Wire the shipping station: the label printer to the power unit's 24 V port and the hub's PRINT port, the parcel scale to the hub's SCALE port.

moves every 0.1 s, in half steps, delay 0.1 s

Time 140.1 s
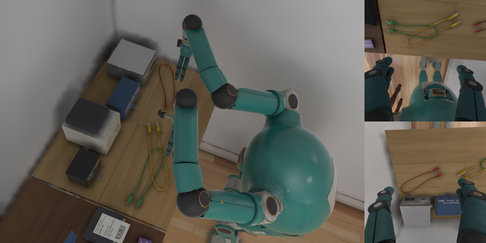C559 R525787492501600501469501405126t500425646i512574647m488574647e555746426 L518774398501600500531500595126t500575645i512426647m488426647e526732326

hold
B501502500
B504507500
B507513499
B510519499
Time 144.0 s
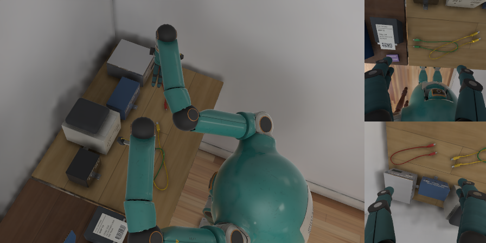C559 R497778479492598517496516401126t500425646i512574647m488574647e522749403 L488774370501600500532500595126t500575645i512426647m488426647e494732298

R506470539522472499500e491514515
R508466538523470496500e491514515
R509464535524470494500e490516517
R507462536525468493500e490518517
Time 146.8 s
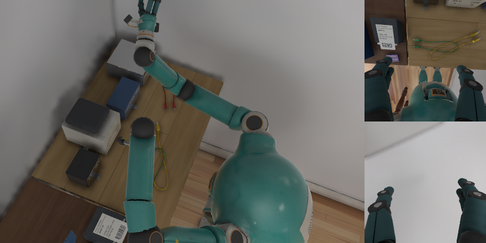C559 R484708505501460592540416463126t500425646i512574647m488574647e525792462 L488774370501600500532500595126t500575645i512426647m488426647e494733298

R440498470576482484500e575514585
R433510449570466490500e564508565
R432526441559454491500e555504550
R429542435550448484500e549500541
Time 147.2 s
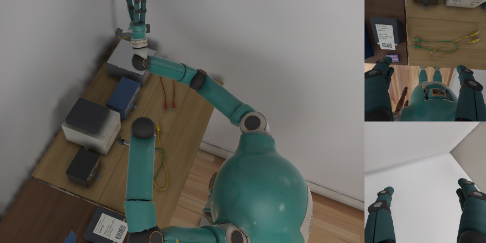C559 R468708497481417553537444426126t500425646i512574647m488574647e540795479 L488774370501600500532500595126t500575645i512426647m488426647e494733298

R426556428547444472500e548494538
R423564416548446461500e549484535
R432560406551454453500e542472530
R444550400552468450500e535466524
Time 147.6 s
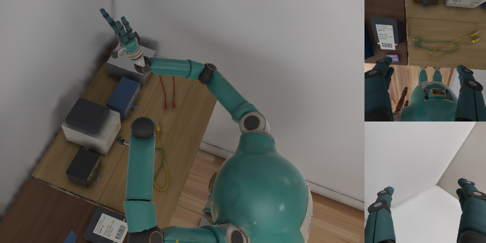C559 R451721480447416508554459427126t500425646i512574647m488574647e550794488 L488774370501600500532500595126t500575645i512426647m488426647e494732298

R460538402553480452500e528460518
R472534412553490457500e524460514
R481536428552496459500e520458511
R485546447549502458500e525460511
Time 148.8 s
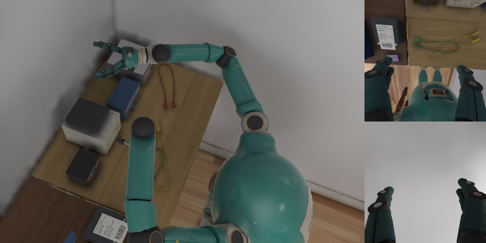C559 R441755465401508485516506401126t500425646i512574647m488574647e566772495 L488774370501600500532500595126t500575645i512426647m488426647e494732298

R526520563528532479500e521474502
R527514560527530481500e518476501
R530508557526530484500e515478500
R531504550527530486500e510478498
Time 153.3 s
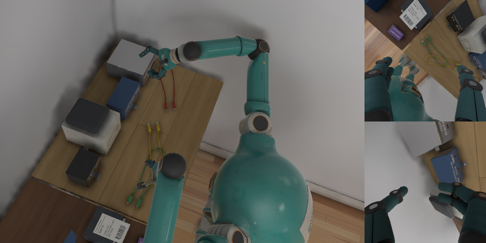C559 R485786486428568517549566443055t500457642i512530631m488530631e598760497 L500764347484598514456480588126t500575645i512426647m488426647e503736271

R531554491500476471500t500511489i500495500m500495500 L519488465508466503500e507512477
R531552491502474471500t500510493i500495500m500495500 L521486464508466503500
R531554491502474471500t500507497i500496500m500496500 L519486465508466503500
R531554491500476471500t500506499 L520486467509466505500e512506482
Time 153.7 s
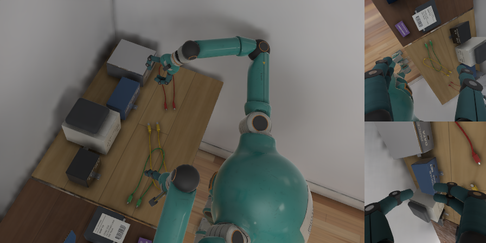C559 R492798484443582505572553455034t500470630i512522631m488522631e598761497 L505762339477596516436473572126t500575645i512426647m488426647e505738265

R531554491500476471500t500505500 L520486467508466503500
R530554489502476471500t500503500 L520488467508466503500
R530554489502474471500t500504499i500497499m500497499 L520486467508466503500e510504487
R530554489500474471500t500503500i500499500m500499500 L520486467506466504500e507504490
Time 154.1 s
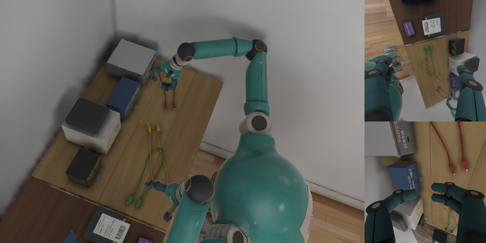C559 R499809482459591498587538468026t500475630i512519631m488519631e596761497 L508759333471595515422468554126t500575645i512426647m488426647e508739261

R528556490500476471500t500503499i500498499m500498499e473500499 L518488468506468504500e509502491
R526556490502476471500t500506497i500496498m500496498 L516490473506474504500
R520552491502478475500t500502500i500501500m500501500 L511494484503484501500
R515556493501482478500
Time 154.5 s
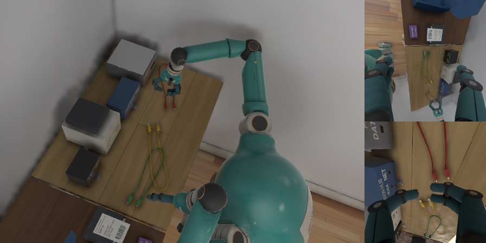C559 R506823479484598492598515488018t500481628i512516629m488516629e590762497 L513756325464593513413462531126t500575645i512426647m488426647e510740258

R507556497502486484500 L498500501500500500500
R504554498501490487500 L498500501
R502548499500492489500
R500540500501492493500
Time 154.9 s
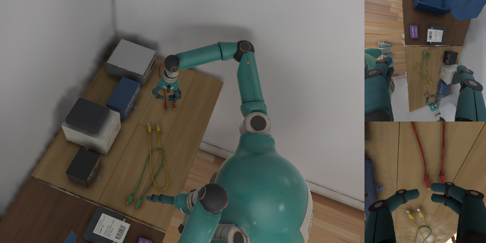C559 R508835478497600491600503498021t500480629i512518630m488518630e583764497 L513756325464593512412462530126t500575645i512426647m488426647e510740258

R498524501
hold
hold
hold
hold
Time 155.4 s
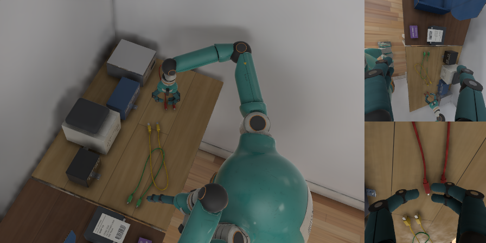C559 R508839478499600492600501501021t500480629i512518630m488518630e580766497 L513756325464593512412462530126t500575645i512426647m488426647e510740258

R499500498
R500500496499502498500
R500500496
hold
hold
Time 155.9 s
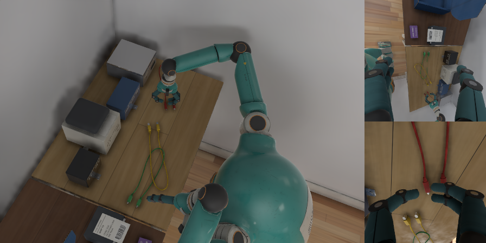C559 R508839477500600491600500500021t500480629i512518630m488518630e580766497 L513756325464593512412462530126t500575645i512426647m488426647e510740258

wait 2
R497514499
R497528499
R498530501
R498526501
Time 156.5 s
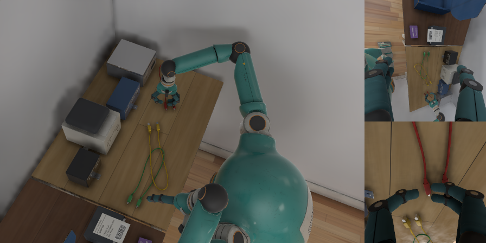C559 R508842477500600491600500500021t500480629i512518630m488518630e579767497 L513756325464593512412462530126t500575645i512426647m488426647e510740258

R494518501
R489510500
R489510500
R489512500e488498497
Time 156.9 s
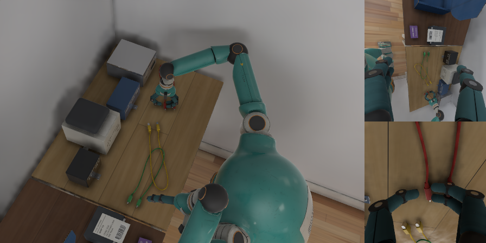C559 R506845477500600491600500500021t500480629i512518630m488518630e577768497 L513756325464593512412462530126t500575645i512426647m488426647e510740258

R489512500
R489508500
R491508500i500500501
R491510500
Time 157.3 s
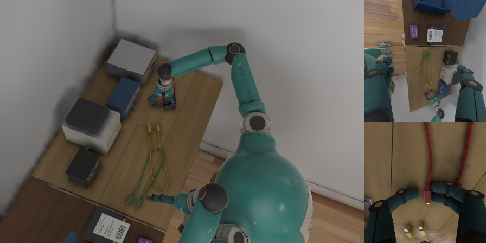C559 R504847477500600491600500500021t500480629i512518629m488518630e574768496 L513756325464593512412462530126t500575645i512426647m488426647e511740258

R494510501i500500502
Rt500504501i500497502m500495500
hold
hold
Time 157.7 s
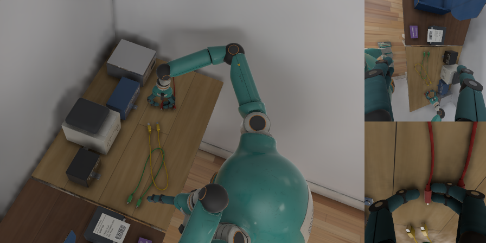C559 R503847477500600492600500500019t500482629i512518629m488518630e573768496 L513756325464593512412462530126t500575645i512426647m488426647e511740258

Rt500503501i500497502m500495500
Ri500497502m500495500
Rt500502501i500497502
Rt500498501i500497502m500501500
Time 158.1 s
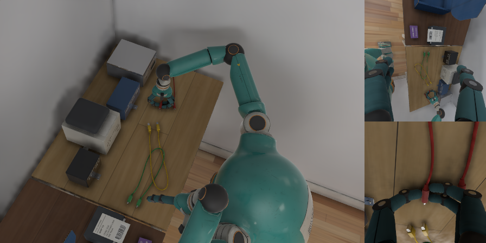C559 R503847477500600492600500500010t500486629i512514629m488512631e573768496 L513756325464593512412462530126t500575645i512426647m488426647e511740258

Ri500497502m500501500
Rt500501499i500500501m500497499
Rt500507497i500497499m500493497
Rt500512493i500493497m500489494
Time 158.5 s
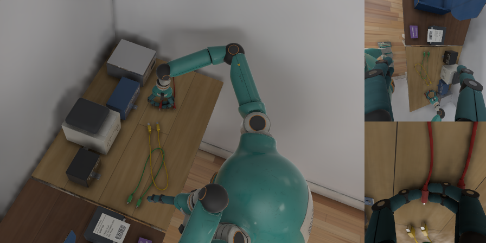C559 R503847477500600492600500500010t500485629i512512629m488512631e573768496 L513756325464593512412462530126t500575645i512426647m488426647e511740258

Rt500512493i500492497m500489494
Ri500491497
Rm500489494
hold
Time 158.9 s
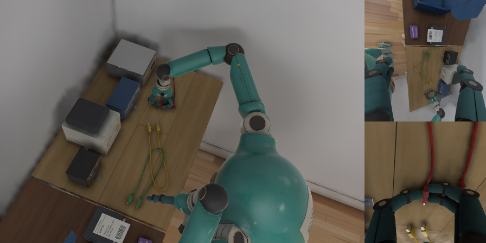C559 R503847477500600492600500500006t500488628i512512628m488510630e573768496 L513756325464593512412462530126t500575645i512426647m488426647e511740258

Rt500511493
hold
R500498500498502501500
R500480500498506501500
R495460489500518500500
R486452469500536500500
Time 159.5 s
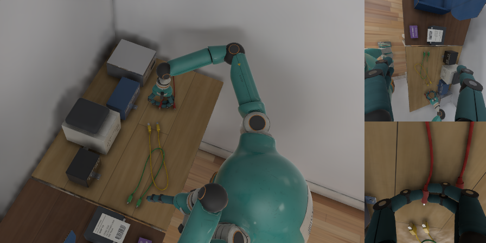C559 R503845477499600491600500496005t500488628i512512629m488510630e574768496 L512756325464593512412462530126t500575645i512426647m488426647e511740258

R476456447498550501500
R467462427497558499500t500508496i500494498m500491496e464478483
R462466416499560498500
R459468413500562500500t500510495i500492497m500489495
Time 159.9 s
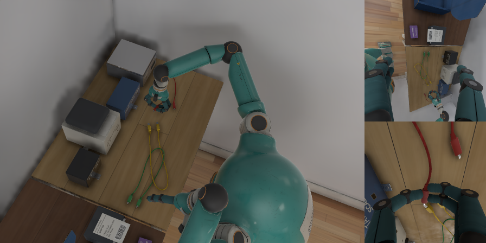C559 R497835464496600492591500459006t500488628i512512629m488510630e570764494 L513756325464593512412462530126t500575645i512426647m488426647e511740258

R461472412498562501500t500512493i500491495m500488494
R462476414497562499500i500490495m500487493
R461480412497560499500t500513492e437476456
R456486408498556501500
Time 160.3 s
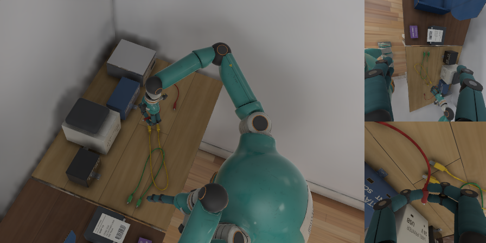C559 R488829445493600494563500422005t500488628i512511629m488510631e557761488 L513756325464593512412462530126t500575645i512426647m488426647e511740258

R457492405500552500500
R457498405500550500500
R457502405498550501500t500509495i500493497m500490495
R456504408498550501500t500510495e436492426
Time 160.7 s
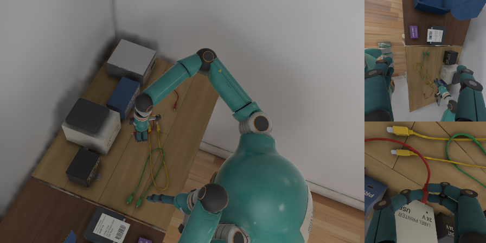C559 R479828427491600497533500405005t500488628i512511629m488510631e542757476 L513756325464593512412462530126t500575645i512426647m488426647e510740258

R457510423498546501500t500509495i500494497e442494425
R459522448501538502500i500493497
R462534478501528502500
R464540498498522501500
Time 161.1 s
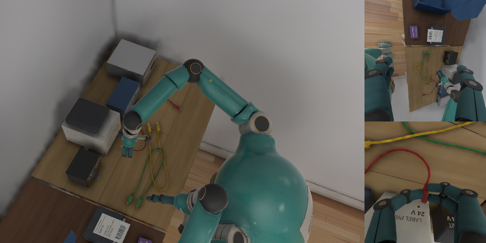C559 R470831411490599501499500400006t500488629i512511630m488510631e529757461 L513756325464593512412462530126t500575645i512426647m488426647e510740258

R467540508498518501500
R472536510500514500500
R481524506501508502500
R492510501
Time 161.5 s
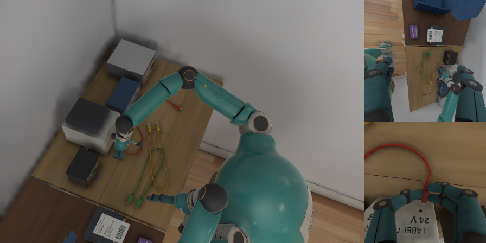C559 R463839412490599502485500401006t500488629i512511630m488510631e525763456 L513756325464593512412462530126t500575645i512426647m488426647e510740258

hold
R501500502
R501500502500502500500
hold
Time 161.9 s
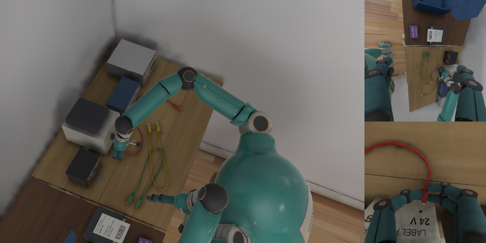C559 R462840412489599502483500401006t500488629i512511630m488510631e525764456 L513756325464593512412462530126t500575645i512426647m488426647e511740258

hold
R494498505498500496500
R486498508499500494500
R483498510499502492500
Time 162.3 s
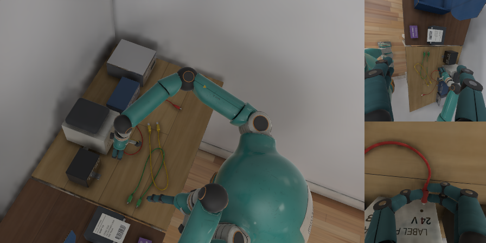C559 R461840413491600501483500402006t500488629i512511630m488510631e524764456 L513756325464593512412462530126t500575645i512426647m488426647e510740258

R484496509499502492500
hold
hold
R500500500
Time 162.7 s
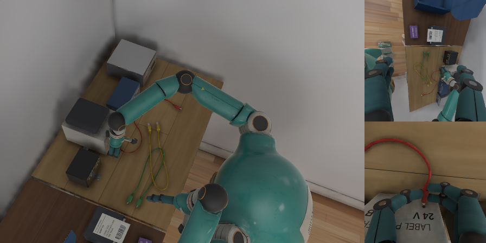C559 R459840414495600501482500402006t500488629i512511630m488510631e523766454 L513756325464593512412462530126t500575645i512426647m488426647e510740258

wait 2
R496500502
R494500501
R492500501
R490500502
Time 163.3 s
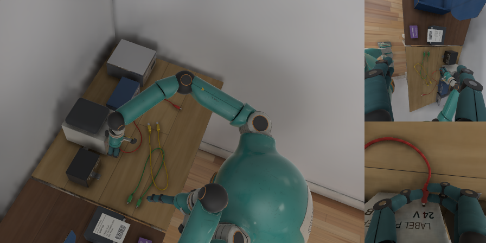C559 R458840414495600501482500402006t500488629i512511630m488510631e522766453 L513756325464593512412462530126t500575645i512426647m488426647e510740258

R491500504
R491500504
R487500506t500510494e496498491
R485500507t500511494i500491496m500488494
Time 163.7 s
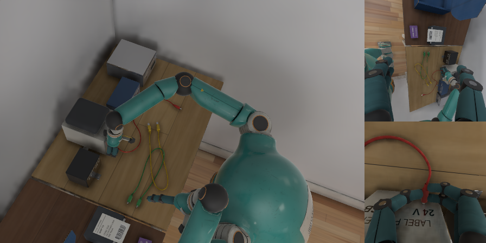C559 R456840415495600501482500402006t500488629i512511630m488510631e522767452 L513756325464593512412462530126t500575645i512426647m488426647e511740258

R482498508t500513493i500490495m500487493
R478500510501500502500t500513492i500490494
R480500509
Ri500489494
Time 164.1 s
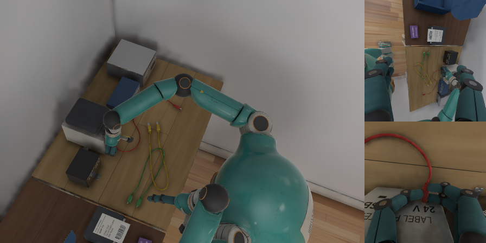C559 R454840415495600501482500402005t500488629i512511630m488510631e521767450 L513756325464593512412462530126t500575645i512426647m488426647e511740258

hold
hold
R495500502
R502500499
R504500498500500500500
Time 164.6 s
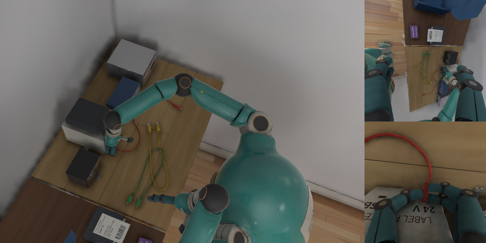C559 R454840415494600501482500402005t500488629i512511630m488510631e521767451 L513756325464593512412462530126t500575645i512426647m488426647e511740258

hold
Rt500510494i500492496m500489494
Rt500509495i500493497m500490495
Rt500510494i500493496m500490494
Rt500506496i500496498m500494496
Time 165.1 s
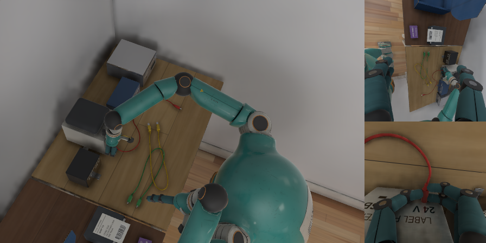C559 R455840415494600501482500402005t500488629i512511630m488510632e521767451 L512756325464593512412462530126t500575645i512426647m488426647e510740258

Rt500497499i500504499m500503498
Rt500491501i500508500m500510499
Rt500490501i500509500m500510499
Ri500507501m500509500
Rt500497500i500503501m500504500
